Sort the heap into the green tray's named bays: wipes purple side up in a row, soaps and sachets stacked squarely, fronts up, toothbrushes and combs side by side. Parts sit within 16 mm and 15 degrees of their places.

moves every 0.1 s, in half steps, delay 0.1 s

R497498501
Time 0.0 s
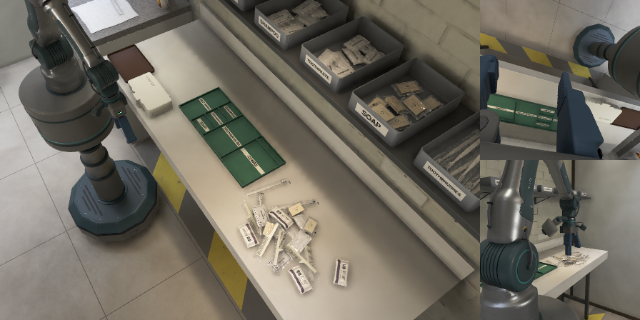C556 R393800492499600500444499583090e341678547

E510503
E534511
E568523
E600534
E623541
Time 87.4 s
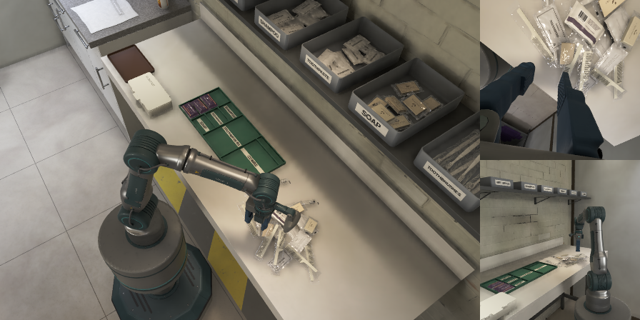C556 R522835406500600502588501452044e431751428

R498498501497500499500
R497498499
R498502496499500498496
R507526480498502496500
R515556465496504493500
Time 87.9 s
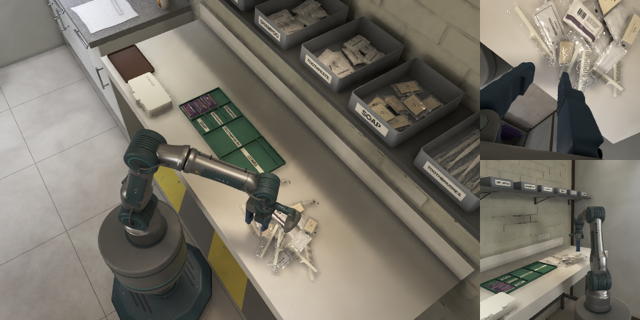C556 R522836406500600500588500452044e431751428

R522576453492504490500
R520578454492504491500
R513566467495502491500
R506552483497502495500
R499544494
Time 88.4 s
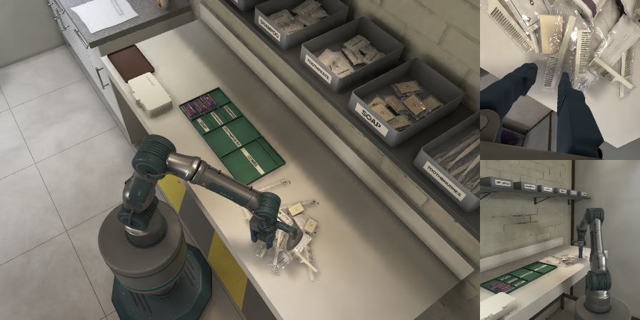C556 R527853396506600496586493449040e438753424

R499540498
R497526499
hold
hold
R497500502498500497493
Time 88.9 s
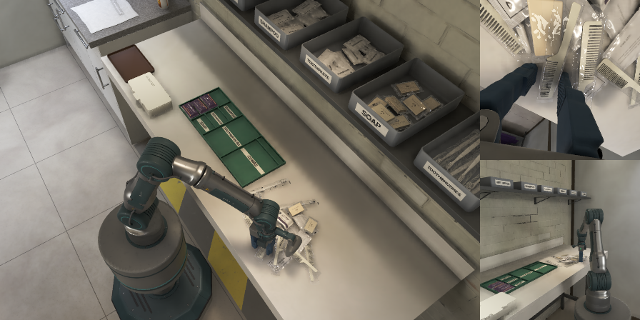C556 R527862395507600495585492449039e441755423

R497500502496500493489
hold
R498500501497500495494
hold
R497500502498500497497
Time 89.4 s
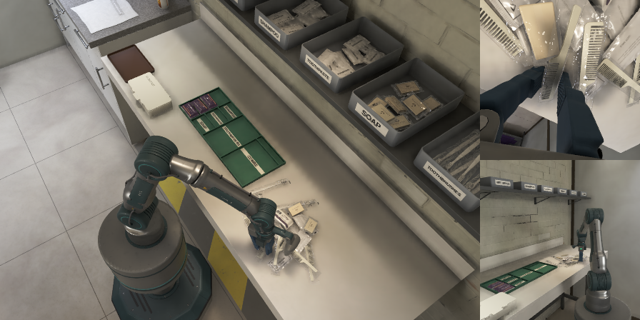C556 R527862395510599493585488449025e439754424

hold
R494500501499500498496
R494500501499500498500
R495500503498500497497
R495500503
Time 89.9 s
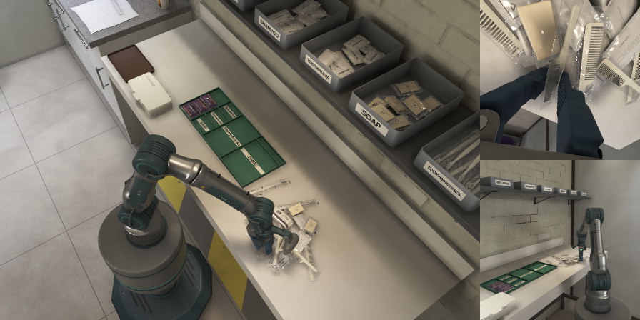C556 R527862395513599492585485449018e438753424

R495500503499500498500
hold
hold
hold
R497500502500500500485
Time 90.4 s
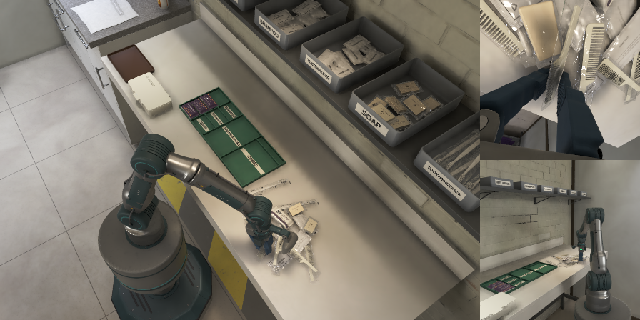C556 R527862395514599491585483449015e437753425

hold
hold
hold
hold
hold
hold
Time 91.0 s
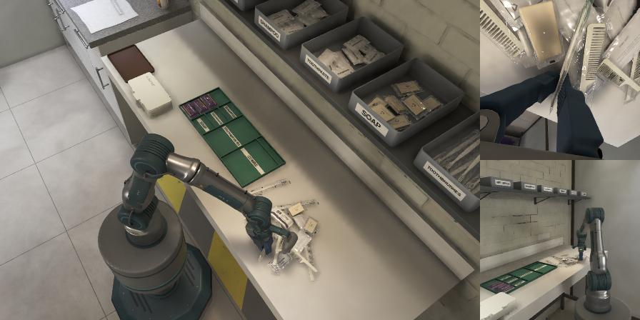C556 R527862395514599491584483449003e437753425

hold
R498466501502500503500
R499434498504500507500
R501418497504500507500
R499430498504500507500
